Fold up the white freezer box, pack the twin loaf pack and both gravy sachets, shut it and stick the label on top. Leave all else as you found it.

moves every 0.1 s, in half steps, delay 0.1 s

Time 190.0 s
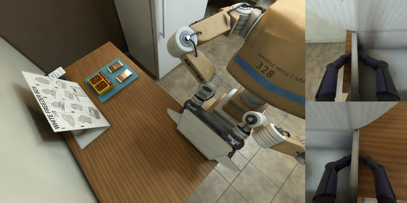C562 R523686306453575453432504573004t500489645i500510646e520596357 L560684265449572452432502574005t500511644i500489645e640659267

L500516503t500498499
L500518503499500498500
L500520503t500497499i500509497
L501520502t500498499i500507498
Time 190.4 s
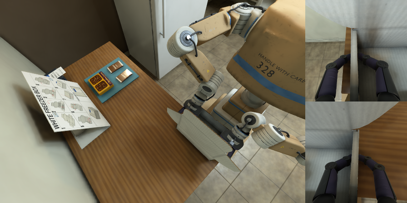C562 R523686306453575453432504573004t500489645i500510646e519596357 L560685265450573452432502573006t500511644i500489645e640659266

L501520502496502501500t500499500i500503499
Lt500501500i500499500
Lt500504500i500497500
hold
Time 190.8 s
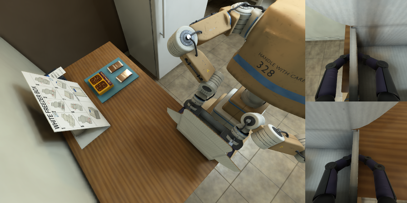C562 R524686306453575453432504574004t500489645i500510646e519596357 L561686266453575455433502574007t500511644i500487645e640660268

R500498500500500500500 L500498497500500500500t500499500i500503499
Li500510498
L505492493497502503500i500509498
L506492495i500510497
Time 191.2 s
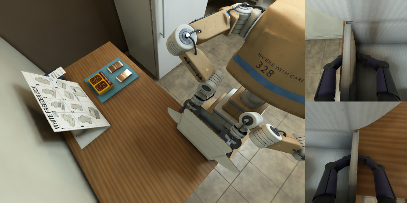C562 R523686306455576454432504574004t500489646i500509646e519595357 L560687267454576455433503574013t500511643i500482646e639660269

Lt500500501i500511496
Lt500504501i500507497
L503492500i500507496
L502488499t500503500
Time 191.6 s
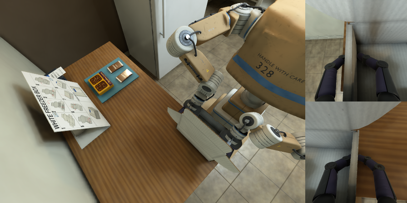C562 R523686306454575453432504573004t500489646i500509646e519596357 L560687266455577455433504574011t500511644i500484646e639660271

L502486499
L501486502
L501488502
L500488500
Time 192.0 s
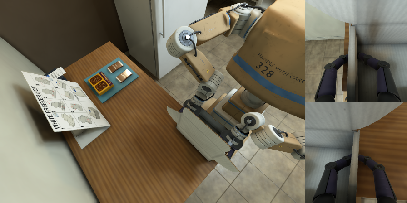C562 R523686306454575453432504573004t500489645i500509646e519596357 L560685266454576455433503575012t500514644i500486644e640661272

L502492499498500504500i500504498
L504494499497500505500
R503500497 L505496496495500509500
L505498496493500511500
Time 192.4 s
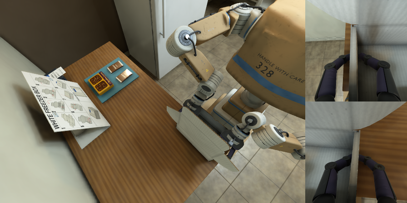C562 R523686306454575453432504573004t500489645i500509646e519596357 L560683266452575454433503575011t500514644i500487644e640661271

L506500495495500509500
L505498496497500505500i500502500
Li500500501
hold
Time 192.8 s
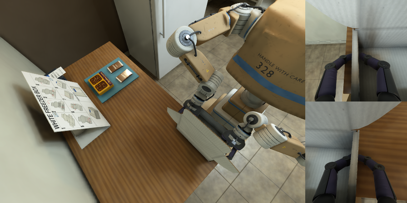C562 R523686306454575453432504573004t500489645i500509646e519596357 L561683265447570452433502575010t500515644i500489643e641659265

Li500498501
Li500498501
Li500497501
L503498500
L504498499i500499500
Rt500513494i500483492
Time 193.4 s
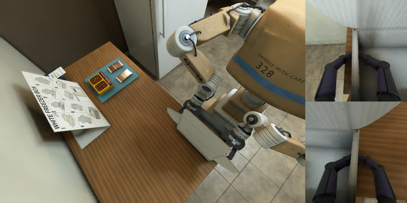C562 R523686306454575453432504573004t500489645i500509646e519596357 L561683265448570452433502575013t500515644i500486645e641659265

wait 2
R503494500t500509496i500488495 Lt500504502i500501502
R503488500498500504500t500503499i500496499
R502490499500500510500t500499500i500501500 Lt500503501i500502501
R500492497501500514500t500497500i500503500 L503496500i500504500
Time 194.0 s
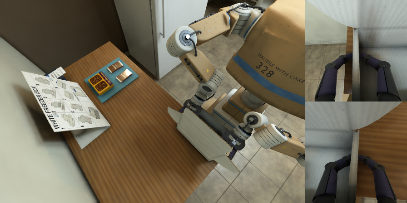C562 R523685306453575453432504573005t500488646i500510646e520595357 L561683264448570452433502575016t500518646i500486646e641659265

R499496496503500516500t500495500i500505500 Li500505500
R499496496503502513500 Li500505500
R503502497t500498500 Li500505500
R503510500t500499500i500502500 Li500505500
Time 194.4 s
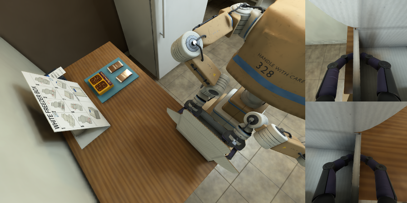C562 R522684305447571454432496573014t500483646i500514646e524596350 L561683264448570452433502575012t500519646i500490647e641659265

R503514500500500503500i500502500 Lt500497499i500504498
R500516500i500502500 Lt500492497i500511494
R500520500 Lt500487495i500518489
R498524501 Lt500486494i500522487
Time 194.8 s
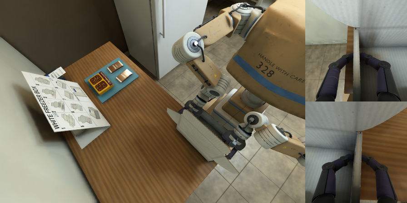C562 R523685305447572455432496573017t500483646i500516646e524596350 L561683264448570452433502575007t500516645i500492646e641659265

R497526500 Lt500488495
R496528501 Lt500488495i500522488
hold
hold
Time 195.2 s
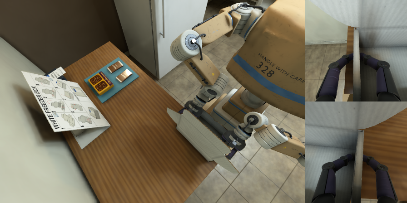C562 R524686305450574455431497572018t500483646i500517646e523596352 L561683264448570451433502575004t500514644i500493646e641659265

R491520502
R491514502
R490506500
R493498501
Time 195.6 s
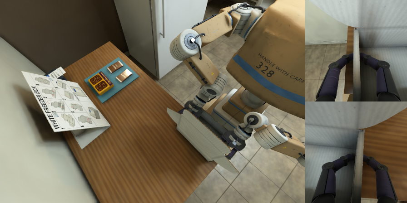C562 R524686305451575456431497572018t500483646i500517646e523596352 L561683264448570452433502575004t500514644i500493646e641659265

R493494501
R496492501
R498492501
hold
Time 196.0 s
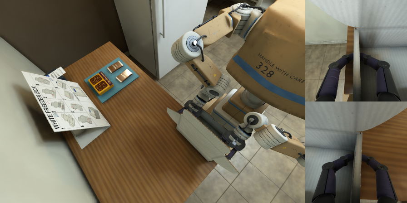C562 R523684305447572455432496573018t500483646i500517646e524596350 L561683264448570452433502575004t500514644i500493646e641659265

hold
hold
hold
Rt500505500i500496500
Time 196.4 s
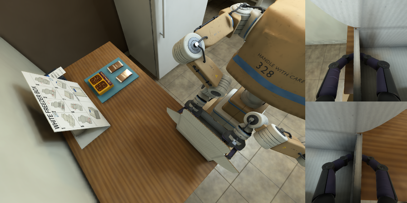C562 R523684305446571455432495573018t500483646i500517646e525597348 L561683264448570452433502575004t500514644i500493645e641659265

hold
R503498500t500505500i500496500
Rt500505500i500495500
Rt500499500
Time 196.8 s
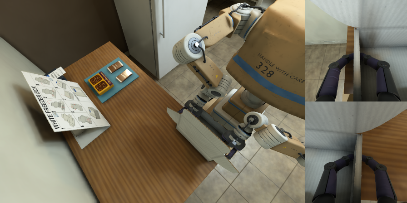C562 R522684305446571455432495573010t500487646i500514646e525597348 L561683264448570452433502575004t500514644i500494645e641659265

Rt500499500i500495500
Rt500506498i500492497
Rt500514494i500484492
Rt500518492i500477488
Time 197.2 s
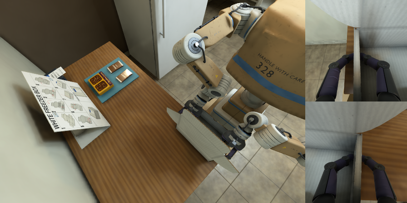C562 R522684305446571455432495573007t500487646i500511647e525597348 L561683264448570452433502575004t500514644i500494645e641659265

Ri500478488
R502498499i500477488 L502496499
R498498488 L501496489498500501500
R495496475498498501500 L499496477500498503500
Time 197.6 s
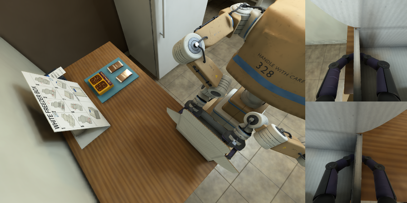C562 R522684305446571455432495573003t500490646i500510646e525597348 L561683264448570452433502575004t500514644i500494645e641659265

R491496461498496501500 L498494463500498503500
R488496453498494501500 L497492456497496503500i500521489
R489496458 L497492458
R492494468498496504500 L499494467498498501500
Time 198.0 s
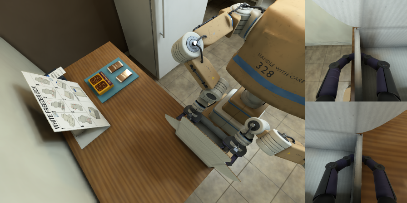C562 R520684296447570453430495572003t500490646i500510646e524596350 L560683256447568449432502573004t500514645i500494645e642657260

R496496483 L500494482
hold
R500498503500500500500
hold
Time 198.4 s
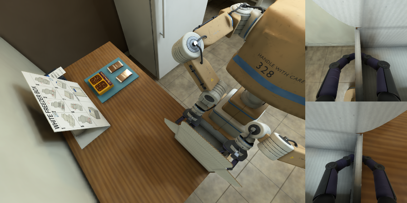C562 R519684293447570452429495571003t500490646i500510646e524596349 L559682253447568449432501573004t500515645i500494645e642655257

hold
hold
B500494500
Lt500486494i500519490 B501485499
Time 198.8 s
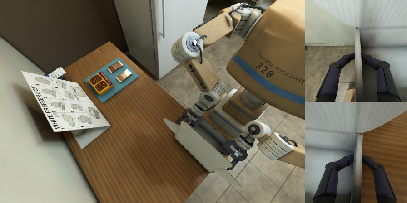C562 R519684293447570452429495571003t500490646i500510646e524596350 L559682253447568449432501573004t500515645i500495645e642655257

R499498506 B503474499
B504463499
B504453499
B504444498
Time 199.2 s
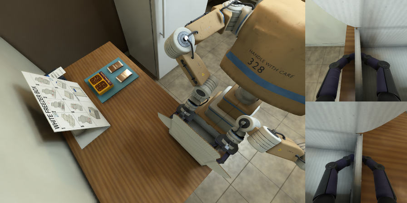C562 R510684301447570452430495571003t500490646i500510646e517596356 L550682261447568449432501573004t500515645i500494646e634655263

B505437498
B506433498
B506430497
B506428497
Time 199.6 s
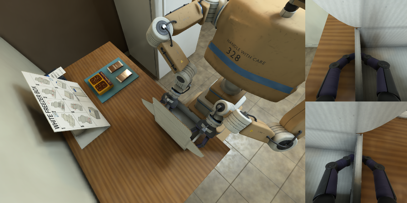C562 R491684319447570452430495571003t500490646i500510646e499596374 L531682279447568450432501574004t500515645i500494646e616655280

B506430498
B506432498
B505439498
B505444498
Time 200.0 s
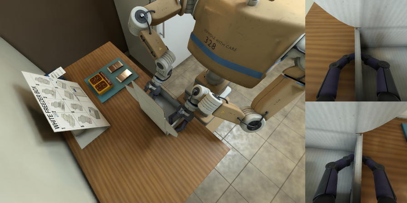C562 R470684339446570453430495572003t500490646i500510646e478596394 L509682299447568450433502574004t500515645i500494646e595655299

B504454498
B503462498
B502474499
B502485500
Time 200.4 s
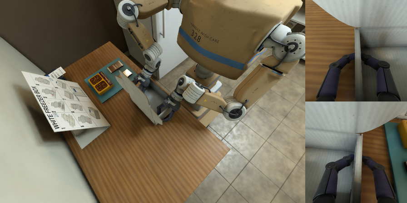C562 R456684353446570453431495572003t500490646i500510646e464596408 L496682312446568450433502574004t500515645i500494646e580655313

hold
hold
L504496499
hold
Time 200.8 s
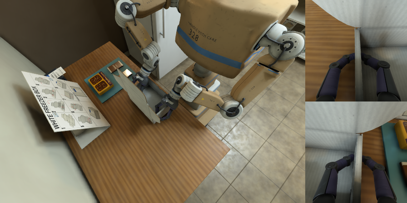C562 R455684354446570453431495572003t500490646i500510646e461596410 L494682313446568450433501574004t500515645i500494646e577655315

hold
hold
hold
R503496500t500524486i500467479 Lt500477488i500530480
Rt500532479i500458468 L503496500t500470482i500539470
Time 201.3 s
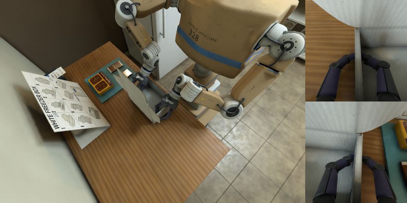C562 R455684354446570453431495572003t500490646i500510646e461596410 L494682314446568450433502574004t500515645i500495646e577655315

Rt500517491i500476487 Lt500484493i500522488
Rt500499500i500500501 Lt500501500i500500501
R503496503500500500500t500497500i500502500 L501494502t500503500i500498500
Rt500496500i500504500 Lt500503500i500497500
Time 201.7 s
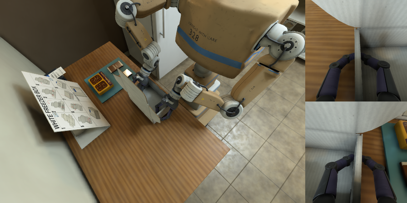C562 R455684354446570453431495572005t500488646i500511647e461596410 L494682313446568450433502574006t500516645i500494646e577655315

R503494500t500497500i500504499 Li500498499
Lt500501500
Rt500499500i500502500
Rt500499500 Lt500499500i500496500
Rt500495500i500505500 Lt500502501i500490501
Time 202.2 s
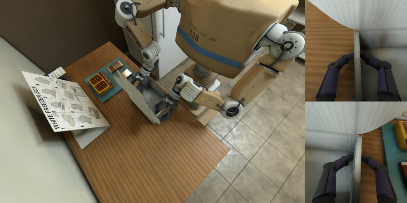C562 R455683354446570453431495572013t500485646i500515646e461596410 L494682313446568450433502574011t500518645i500491646e577655316

L503494500t500501501i500490501
hold
Lt500501500
R501496502t500496500i500504500 Lt500504500i500495500
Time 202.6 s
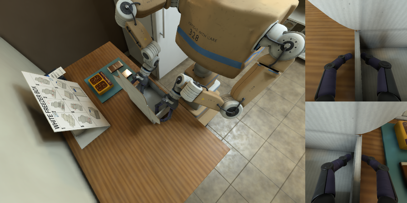C562 R455683354446570453431495572022t500480646i500519646e461596410 L494682313446568450433502574021t500519646i500482647e577656316

R501494502
hold
hold
Rt500496500i500504500 Lt500504500i500496500
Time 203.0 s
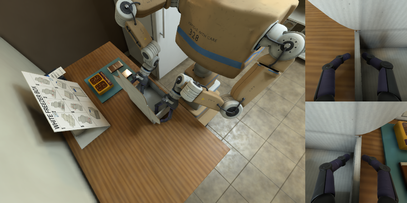C562 R455683354446570453431495572029t500476646i500522646e461596411 L494682313446568450433502574029t500523646i500477647e577656316

L501494502
R504496502
hold
Rt500497500i500504500 L504496502t500504500i500496500
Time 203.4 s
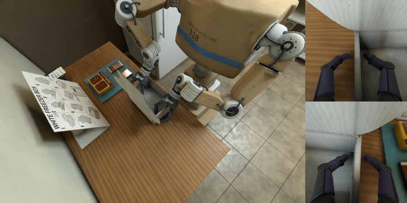C562 R455683354446570453431495572036t500473646i500526646e461596411 L494681313446568450433502574036t500527646i500474647e577656316

R503496500
hold
hold
R501496502t500498500i500502500 L501494502t500501500i500498500
hold
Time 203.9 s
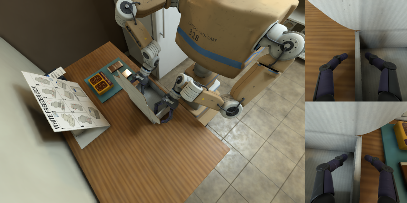C562 R455683354446570453431495572043t500470646i500529646e461596410 L494681313446568450433502574044t500530646i500470647e577656317

Rt500499500
hold
hold
R503494503495500494500 L500496500507502505500
R501492504489500486500 L497494497516504510500
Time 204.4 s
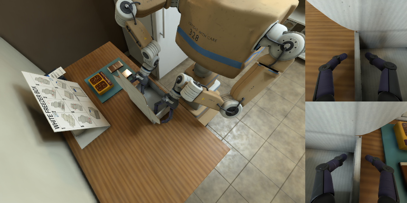C562 R455682354446570453431495572046t500468646i500531646e461595411 L494681313446568450433502574046t500531646i500469647e577656317

R499490506477498472500 L493492495531508516500
R498486507468498461500t500496500i500504500 L489488493543510521500
R496474511463494452500e444518665 L495478494554512525500
R497464513463490448500 L503466495558514527500
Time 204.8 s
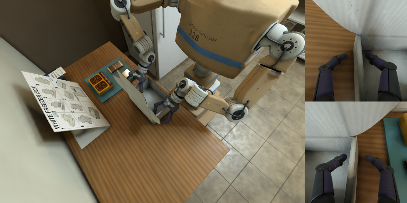C562 R455681354458571444432516571047t500468646i500532646e453595426 L492680313437570466437481575046t500531646i500469647e582655310

R495454512462486444500 L512460495561516527500
R496454514463484445500t500497500i500504500 L516456492560516526500
R494456515470486457500t500497500 L523454484562510519500e549486462
R494464518480490472500t500494500i500506500 L532454479564502509500e543468449
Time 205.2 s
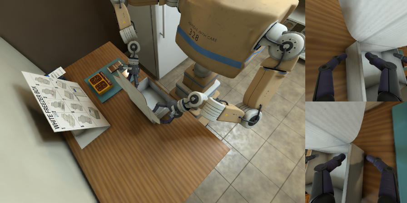C562 R454674356489565425441556558054t500464646i500535646e447599456 L493673313423564501451441564046t500531646i500469647e593655303

R495470519490494485500 L540454473568496498500e540452439
R497476521t500495500i500505500 L544458469566492490500e537446441
R497480521502500499500t500495500i500505500 L543462467563488482500e531440446
R494480521503500500500t500495500i500506500 L542468466559484475500e528434449
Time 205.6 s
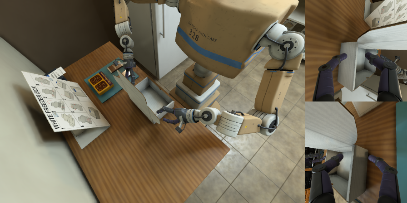C562 R453668360500560420447568550066t500458646i500541646e448599466 L500665308422557526451418531046t500531646i500469647e602647293

R492480522t500494500i500507500 L540472464558480470500e525430451
R492480522501500502500t500495500 L540474464554480468500e521432459
R493480524504500502500t500494500i500506500 L538470464557480469500e516436466
R491480523505500503500 L527462467557482472500t500496500i500505500e501446476
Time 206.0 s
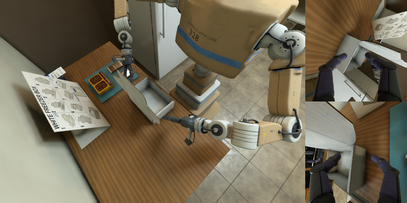C562 R451665364500561420447567551080t500451646i500548646e449597471 L508659302428557540435425490046t500531646i500469647e608634283

R488482526508500506500t500493500i500507500 L501442473560486479500e478450482
R483486530509502511500t500496500i500504500e505496519 L476420481561490489500t500496500i500505500e457450486
R480488532510502512500t500493500i500508500 L453402487561494496500t500496500i500506499e440448493
R477490535511502514500t500497500i500503500 L442394493559496503500t500488497i500517495e428454497
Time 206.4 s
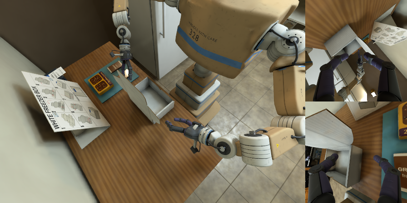C562 R448661369497564423444562555093t500445646i500554646e451595476 L509648296431547555428447455038t500527646i500473647e606623279

R477488535513502515500t500493500i500508500 L438394497556496506500t500496499i500506498
R477488535513504515500t500497500i500503500 L442404499551496505500t500502501i500496501
R477488535514504514500t500492500i500508500 L455424498539498504500t500506502
R475488533514504514500t500497500i500503500 L473450499524498504500
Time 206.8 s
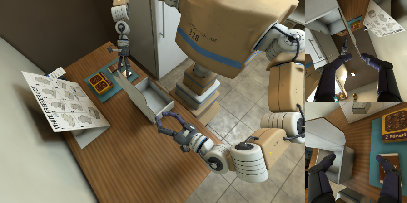C562 R443660376489569429439552560106t500438646i500561647e452593480 L496627295429521567430468436024t500522645i500481645e592615280

R475488533513504515500t500492500i500509500 L490476500513498503500
R477488532513504515500t500497500i500504500
R477490529513502513500t500492500i500508500
R473492524513502513500t500497500i500503500
